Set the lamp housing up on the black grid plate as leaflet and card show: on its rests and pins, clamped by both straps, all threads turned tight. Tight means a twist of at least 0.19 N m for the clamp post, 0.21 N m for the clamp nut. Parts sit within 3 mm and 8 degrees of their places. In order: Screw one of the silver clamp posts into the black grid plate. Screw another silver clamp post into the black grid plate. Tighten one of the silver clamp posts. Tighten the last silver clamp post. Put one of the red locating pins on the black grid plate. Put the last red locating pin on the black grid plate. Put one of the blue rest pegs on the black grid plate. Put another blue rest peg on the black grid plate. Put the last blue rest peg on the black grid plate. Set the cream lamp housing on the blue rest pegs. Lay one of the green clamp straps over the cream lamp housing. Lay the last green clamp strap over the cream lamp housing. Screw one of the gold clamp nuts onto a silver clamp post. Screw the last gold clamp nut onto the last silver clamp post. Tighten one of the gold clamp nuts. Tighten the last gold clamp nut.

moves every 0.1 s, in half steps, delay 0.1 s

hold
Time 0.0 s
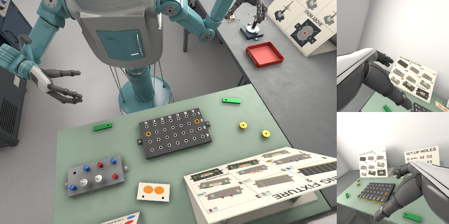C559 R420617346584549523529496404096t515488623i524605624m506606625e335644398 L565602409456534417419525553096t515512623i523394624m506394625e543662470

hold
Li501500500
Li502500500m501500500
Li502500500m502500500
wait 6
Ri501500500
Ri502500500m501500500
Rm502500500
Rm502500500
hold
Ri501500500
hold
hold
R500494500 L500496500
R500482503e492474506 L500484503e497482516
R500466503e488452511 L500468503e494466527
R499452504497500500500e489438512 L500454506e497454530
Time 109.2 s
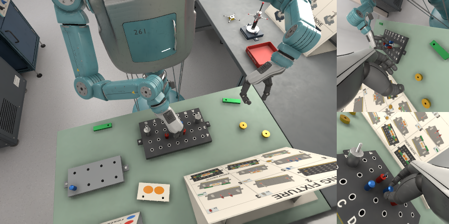C559 R501666322502600498558497418007t515531624i516562625m507545563e418639362 L574636341516591461599487511039t515480625i523426625m506427625e607594427

R500472500m500498504
R496450499497500500500m500499508e502484480
R484438491493496499500m500500505e489486482
R465444482487490496500i500501500m500500502e468492490
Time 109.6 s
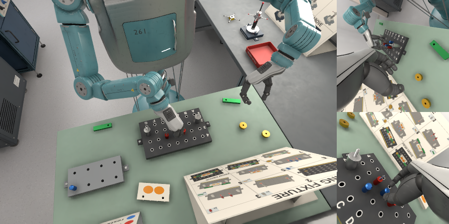C559 R500659321502600496558496419012t515528624i516566625m507544569e418636359 L574636341516591461599487511039t515480625i523426625m506427625e607593427

R445464472481486494500m499500502
R429484466475482491500
R419494462471478490500m500500502
R416498459471478490500m500500502
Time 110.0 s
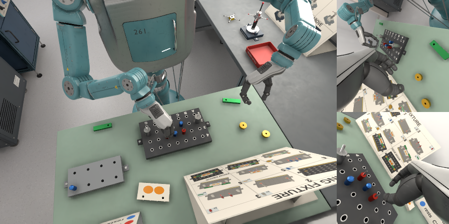C559 R488652315508598482566481428012t515528624i516566625m506544571e399635361 L574636341516591461599487511039t515480625i523426625m506427625e607593427

R414502458474478493500m500500502
R414504455481476497500m500500502
R411502453492476503500m500500502
R409500448499476510500
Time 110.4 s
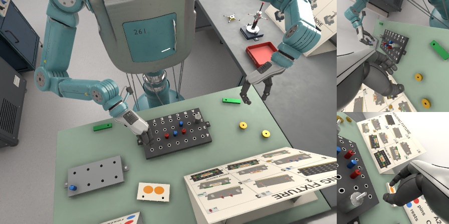C559 R470652305516593468577468444012t515528624i516567625m506543573e376624363 L574636341516591461599487511039t515480625i523426625m506427625e607593427

R408500444509476516500
R405500442514476520500
R403498443513476522500
R403498446508476521500
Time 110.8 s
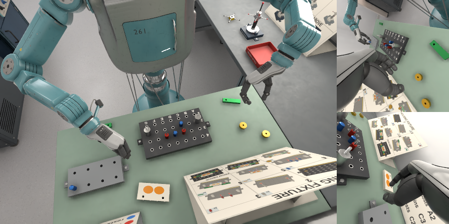C559 R450652293509597476588481457012t515528624i516567625m506543574e367608358 L574636341516591461599487511039t515480625i523426625m506427625e607593427

R406498449498476520500
R406500449490476518500
R405500450483474517500
R405502450478474515500
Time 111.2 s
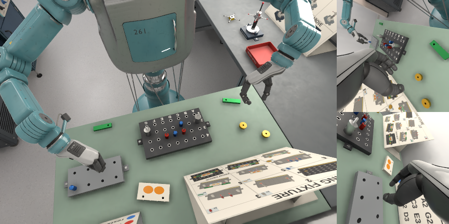C559 R429652282500596474596493474012t515528624i516567625m506543574e365603357 L574636341516591461599487511039t515480625i523426625m506427625e607593427

R412512454478478515500
R427526462481482512500
R452544476486486509500
R475556489
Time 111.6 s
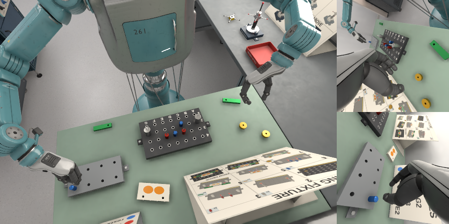C559 R412655273497592460599499489012t515528624i516567625m506543574e365604357 L574636341516591461599487511039t515480625i523426625m506427625e607593427

R490556496497498503500
R499544499
R500524500
hold
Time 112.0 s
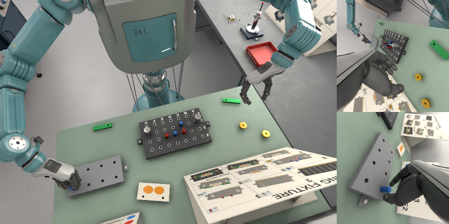C559 R410665272496591458600500492012t515528624i516567625m506543574e368608357 L574636341516591461599487511039t515480625i523426625m506427625e607593427

hold
R500500500
Rt500505500i500495500
hold
Ri500495500
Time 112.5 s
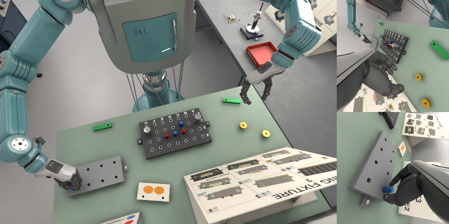C559 R410666272496591458600500492009t515530624i516564626m506543574e368608357 L574636341516591461599487511039t515480625i523426625m506427625e607593427

R501502501t500504500i500495500
Rt499504500i500495500
R500500500t500501500i500498500
Rt501504498i501495498m500500499
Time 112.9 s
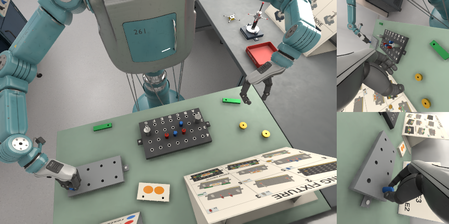C559 R410666272496591458600500491004t515533625i515560626m506543574e368608357 L574636341516591461599487511039t515480625i523426625m506427625e607593427

Rt501509497i501492497m500500497
Rt501511496i501490496
Rt501510497i501491497m500500497
R500484500t501511497m500500497
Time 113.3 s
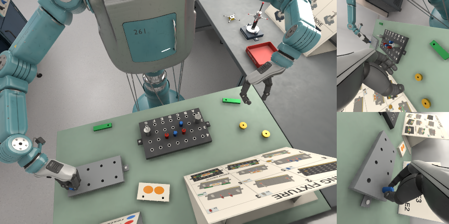C559 R410666272496591458600500491003t515533624i516559625m506544572e368608357 L574636341516591461599487511039t515480625i523426625m506427625e607593427

R500458500t501510497m500500497
R506434503m500500497
R515422510e477462501
R531430522500498500500m500500497
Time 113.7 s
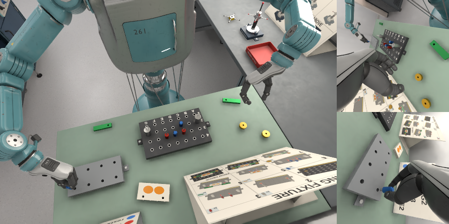C559 R411656272496591458600500491003t515534624i516559625m506544568e364602358 L574636341516591461599487511039t515480625i523426625m506427625e607594427

R550450537500496500500
R569472548500494500500m500500497
R583490558501494499500
R589498563501494499500m500500497
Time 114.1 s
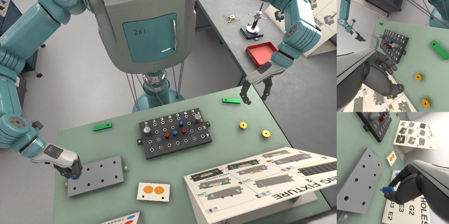C559 R423647281497590458600501494003t515534624i516559625m507544565e362600359 L574636341516591461599487511039t515480625i523426625m506427625e607594427

R590500564500494500500
R590500564500494500500
R590500564501494499500
R591500563501494499500
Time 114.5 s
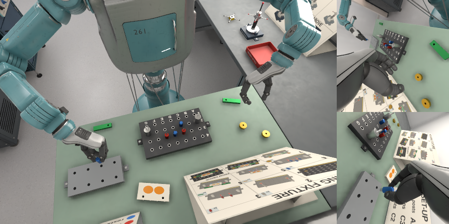C559 R442647294499590457600501498003t515534624i516559625m507544563e365603358 L574636341516591461599487511039t515480625i523426625m506427625e607594427

R591500563501494499500
R590500564500494500500
R592500566500494500500
R590500564500494500500
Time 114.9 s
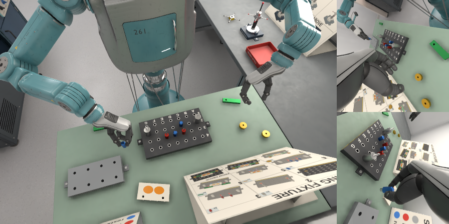C559 R461647308500591458600501502003t515534624i516559625m507544563e374611353 L574636341516591461599487511039t515480625i523426625m506427625e607594427

R590500564501494499500
R587502562500494497500
R584508559499494499500
R571524550500494500500
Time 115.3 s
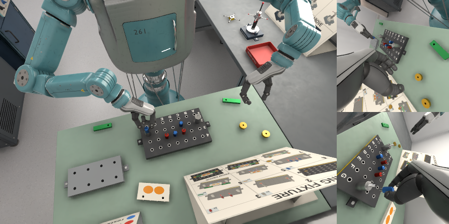C559 R480647321503591458600500507003t515534624i516559625m507544563e388619350 L574636341516591461599487511039t515480625i523426625m506427625e607594427

R555544538e546530503
R532558524
R515562513
R504544504500498500500
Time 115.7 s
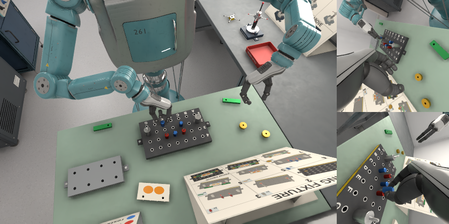C559 R490657328504591458600500509003t515534624i516559625m507544563e395625352 L574636341516591461599487511039t515480625i523426625m506427625e607594427

R501520501
R500504500
hold
hold
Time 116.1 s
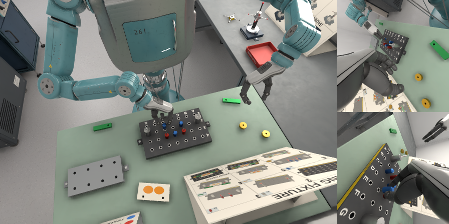C559 R491661329504591458600500509003t515534624i516559625m507544563e395626353 L574636341516591461599487511039t515480625i523426625m506427625e607594427

R499502499
R500506497
R501508499
R501508501
R500508500
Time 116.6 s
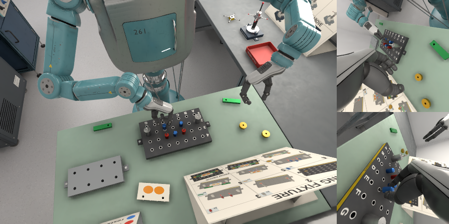C559 R491662328504591458600500509003t515534624i516559625m507544563e395626353 L574636341516591461599487511039t515480625i523426625m506427625e607594427

R500508500
R500510500
R500512500
R500514500
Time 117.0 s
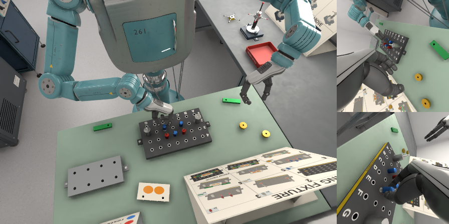C559 R491664328504591458600500509003t515534624i516559625m507544563e394627354 L574636341516591461599487511039t515480625i523426625m506427625e607594427

R500512500
hold
R499502501
hold
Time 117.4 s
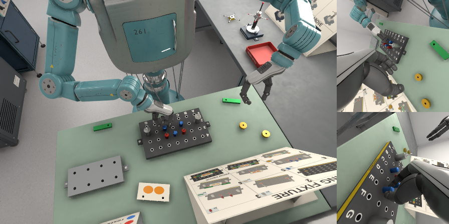C559 R491666328504591458600500509003t515534624i516559625m507544563e394627354 L574636341516591461599487511039t515480625i523426625m506427625e607594427

R500502500
Rt502509497m500501500
Rt501505499i501496499
R500500500t500499500i500501500m500499500
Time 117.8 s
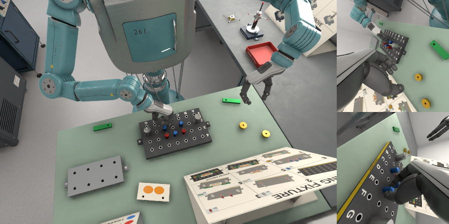C559 R491666328504591458600500509003t515533624i516559625m507545563e394628354 L574636341516591461599487511039t515480625i523426625m506427625e607594427

Rm500499500
Rt500498500i500502500
Rt500498500i500502500
Rt500497500i499503500
R500482500t500491500i499509500m500501504
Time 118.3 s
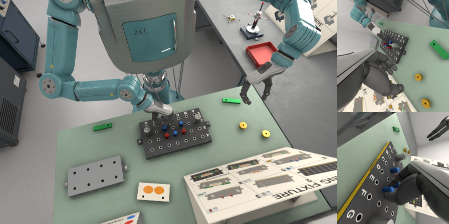C559 R491666328504591458600500509007t515531624i516562625m507544563e394628354 L574636341516591461599487511039t515480625i523426625m506427625e607594427

R500456500t500486500i499514500m500500504
R500436494500504497500t500483500i500517500m500499508
R499428489501508496500t500483500i500517500m500499507
R496438480504512493500m499500506
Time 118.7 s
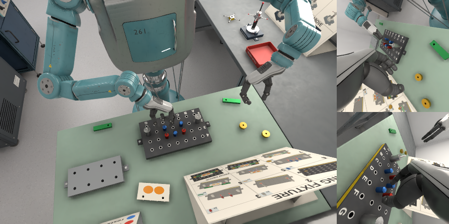C559 R490656328504591458600499507031t515515624i515578626m507543569e395624351 L574636341516591461599487511039t515480625i523426625m506427625e607594427

R497456470505518488500
R494478462505524483500
R493492456506530481500m500500501
R493500454507532480500
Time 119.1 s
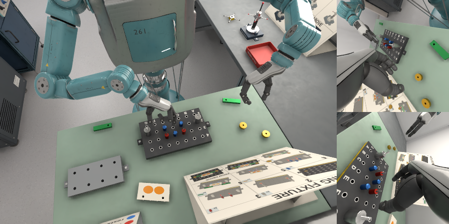C559 R490648321507592460599489493044t515506624i515587625m506543574e393624352 L574636341516591461599487511039t515480625i523426625m506427625e607594427

R494500452507530477500
R494500452506530478500
R492500452506532478500
R493500454506532478500
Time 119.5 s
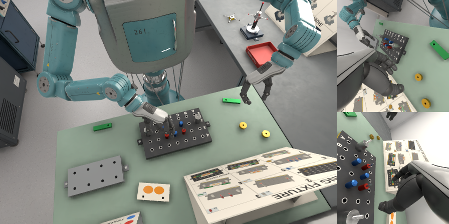C559 R489648311513592464592475470044t515506624i515587625m506543574e393628355 L574636341516591461599487511039t515480625i523426625m506427625e607594427

R493502454506530478500
R493500454506530478500
R493500454507530480500
R493500454510532482500
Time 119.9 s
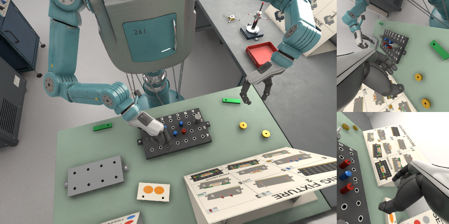C559 R487648301519592465578464449044t515506624i515587625m506543574e395632359 L574636341516591461599487511039t515480625i523426625m506427625e607594427

R496500453510532485500
R496500453512532489500
R496500453515532492500
R496498453519532493500
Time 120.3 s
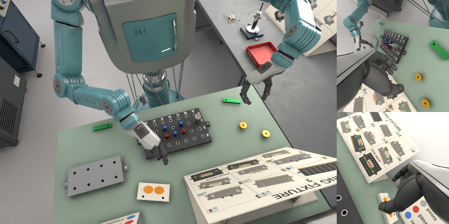C559 R486648291521593469560463429044t515506624i515587625m506543574e403635359 L574636341516591461599487511039t515480625i523426625m506427625e607594427

R496498453521532495500
R494498452520532496500
R493500454520532496500
R493498454520532496500
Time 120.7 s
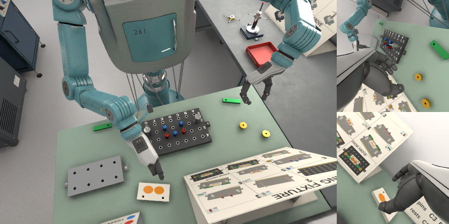C559 R485648282518596478540473412044t515506624i515587625m506543574e413633355 L574636341516591461599487511039t515480625i523426625m506427625e607594427

R496498453519532493500
R496500453518532495500e534468468
R496500453520532496500e522454458
R495502455520530496500e517450457
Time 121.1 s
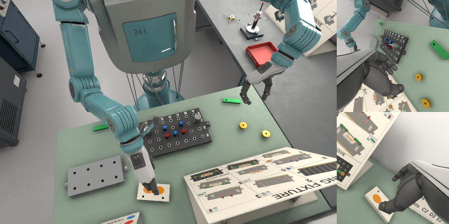C559 R484649272518598489517486402044t515506624i515587625m506543574e420626348 L574636341516591461599487511039t515480625i523426625m506427625e607593427

R493510456518528495500e524458468
R495528463514524496500e526476483
R496548475510518498500e525490496
R499562486507510498500
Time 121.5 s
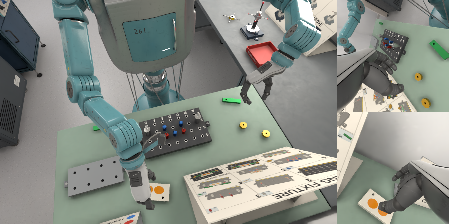C559 R483653264520598498497498400044t515506624i515587625m506543574e426620343 L574636341516591461599487511039t515480625i523426625m506427625e607594427

R498560493
R499546499
R500522500
hold
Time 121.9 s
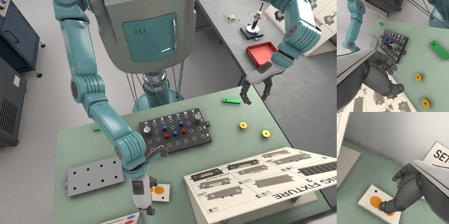C559 R483664263521598499494501400044t515506624i515587625m506543574e427621345 L574636341516591461599487511039t515480625i523426625m506427625e607593427

hold
hold
Rt500499500i501502500m500500501
Rt500495501i503507501m500502514
Rt500489501i505510501m499514535
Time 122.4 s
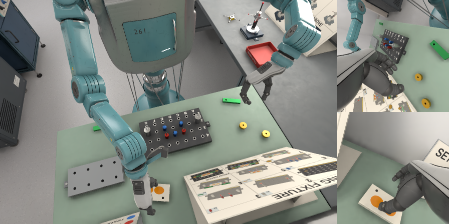C559 R483664263521598499495500400047t515504624i516590626m506543578e427621345 L574636341516591461599487511039t515480625i523426625m506427625e607593427

Rt500485499i506514499m499544546
Rt500487498i506510499m501554535
Ri504508498m502547515
Ri502503499m501525502
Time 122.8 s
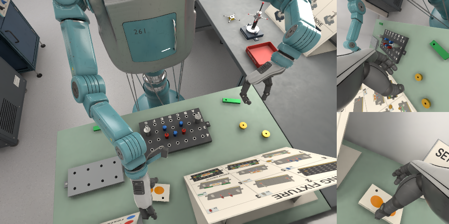C559 R483664263521598499495500400096t515489623i523604625m506596626e427621345 L574636341516591461599487511039t515480625i523426625m506427625e607593427

Rm500511499
hold
hold
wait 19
R492506517t500508501i500497500m500496500
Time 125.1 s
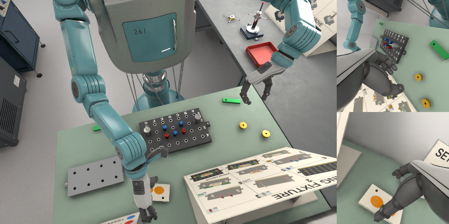C559 R483664263521598499495500400096t515487623i523604625m506606625e427621345 L574636341516591461599487511039t515480625i523426625m506427625e607593427

R488512532t500514501i500492500m500491500
R487522529t500516501i500490500m500487500
R494528516t500508500i501493499m500487500
R497534506t500506500i501493499m500494500
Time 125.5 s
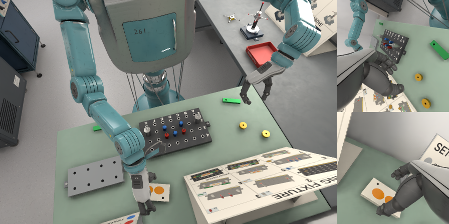C559 R481667268521598499495500400077t515502624i523593626m506595625e423626348 L573636341516591461599487511039t515480625i523426625m506427625e607593427

R499534501t500506500i500499500
R500522500t500502500i500499500m500498500
Rt500502500i500499500m500499500
Rt500505500i500496500m500497500
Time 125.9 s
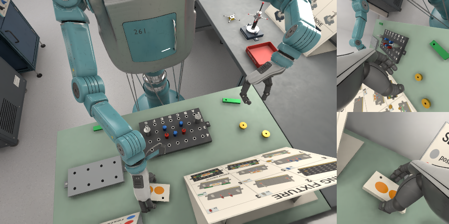C559 R481672268520598499495500400069t515507624i524590625m506591625e424627349 L574636341516591461599487511039t515480625i523426625m506427625e607593427

Rt500509500i500494500m500495500
Rt500502500i500498500m500497500
Rt500504500i500495500m500495500
Rt500504500i500495500m500495500
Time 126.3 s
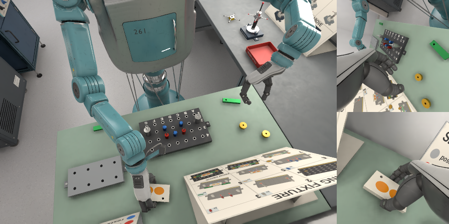C559 R481672268521598499495500400059t515512624i524585625m506587625e424627349 L574636341516591461599487511039t515480625i523426625m506427625e607593427

Rt500504500
Rt500498500i500500499m500495500
Rt500498500i500501500m500495500
Rt500502500i500499500m501500500
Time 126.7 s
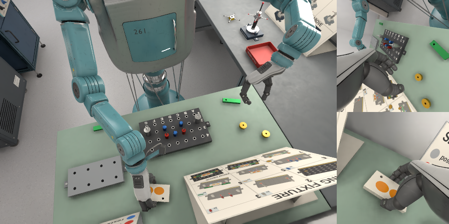C559 R481672268521598499495500400055t515512624i524583625m506581625e424627349 L574636341516591461599487511039t515480625i523426625m506427625e607593427

R501502501t501510499i500496500m500499500
Rt501517498i499492500m500496499
Rt501516498i499492500m500494499
R500496500t501516498i499491500m500492499
R500476503
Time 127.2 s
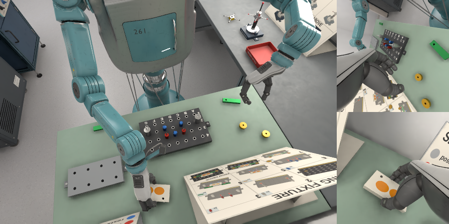C559 R481672268520598499495500400051t515516624i524582626m506582625e424627349 L574636341516591461599487511039t515480625i523426625m506427625e607593427

R502452507
R507436519500498500500
R512434538500494500500
R519448560500490500500e479510508
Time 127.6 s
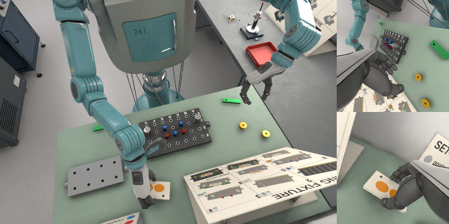C559 R482662272521598499496500400051t515515624i524581626m506582625e422627349 L574636341516591461599487511039t515480625i523426625m506427625e607593427

R526464579500486500500
R531476592501484501500
R535480599501484501500
R535482601501484499500
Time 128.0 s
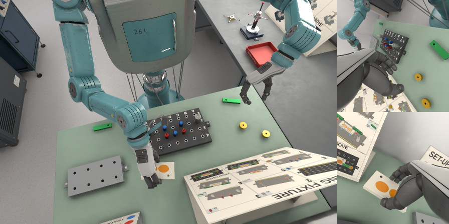C559 R487655288520598500505499400051t515515624i524581626m506582625e419632354 L574636341516591461599487511039t515480625i523426625m506427625e607593427

R535482601501484499500
R534482600501482501500
R534484600501482501500e499506507
R534488597501484501500e496500499
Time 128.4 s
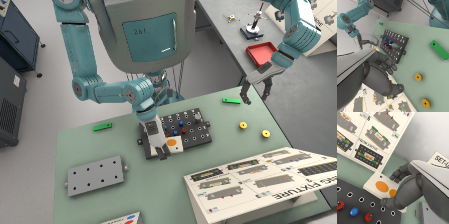C559 R494651310520598503517499402051t515515624i524581626m506581625e419635358 L574636341516591461599487511039t515480625i523426625m506427625e607593427

R531496589503486500500e503504505
R522514560503490500500
R510532531503494500500
R503526511
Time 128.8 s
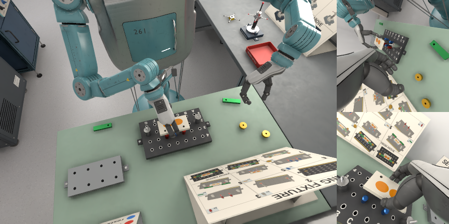C559 R500652325520598505526500403051t515515624i524581626m506581625e418637360 L574636341516591461599487511039t515480625i523426625m506427625e607593427

hold
hold
hold
R500502500
R500506500
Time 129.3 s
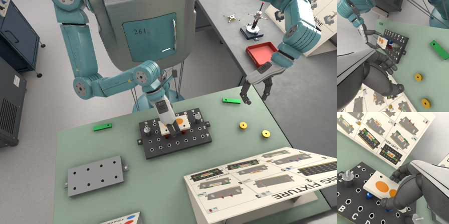C559 R500654326520598506526500404051t515515624i524581626m506581625e418638361 L574636341516591461599487511039t515480625i523426625m506427625e607593427

R500508500
R500506500
R500506500
R500508500
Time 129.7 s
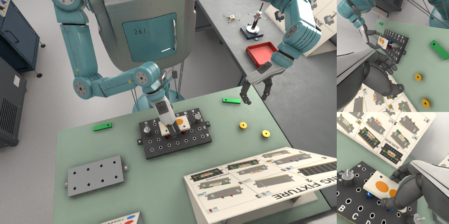C559 R500655326520598506526500404051t515515624i524581626m506581625e418638362 L574636341516591461599487511039t515480625i523426625m506427625e607593427

R500512500
R500514500
R500514500
R500514500
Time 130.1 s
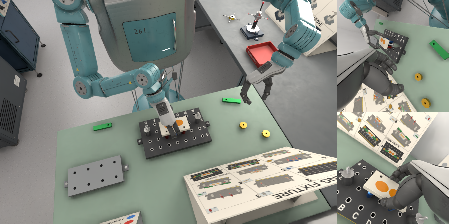C559 R500658326520598506526501404051t515515624i524581626m506581625e417639363 L574636341516591461599487511039t515480625i523426625m506427625e607593427

R500512500
R500510500
hold
hold
